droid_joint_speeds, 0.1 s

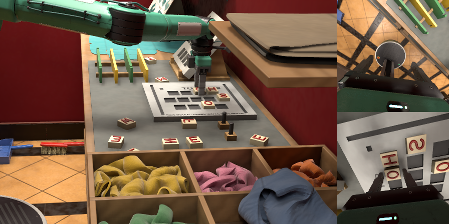R joints 80 40 -90 63 -95 80 46, 733 -360 42, 1 0 -100, -37 -93 0, 56. L joints 103 33 -79 132 110 -95 111, 359 83 284, 0 0 -100, 17 -99 0, 110. Torso joints 612. Base. Camera -250 -1805 636, 48 80 -37, 87 -50 4

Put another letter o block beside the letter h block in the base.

[-0.01, 0.02, 0.00, 0.03, 0.00, -0.01, 0.02, 0.49, 0.00, 0.00, 0.00, 0.00, 0.00, 0.00, 0.00, 0.00, 0.000, 0.000, 0.000, 0.00]
